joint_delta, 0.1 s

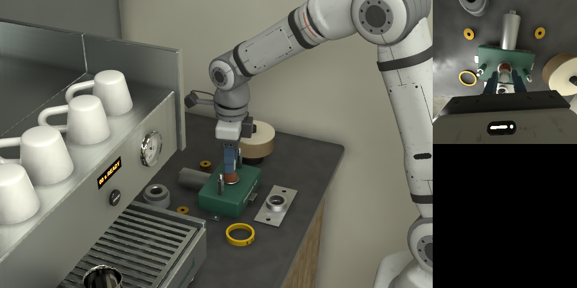R joints 18 19 110 0 51 -29, 516 -149 90, 0 0 -100, 20 -98 0, 31. Torso joints 502. Base. Camera 121 906 864, 32 -78 -54, -93 -37 0

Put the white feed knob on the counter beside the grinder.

R500500499500501622480 B500500500
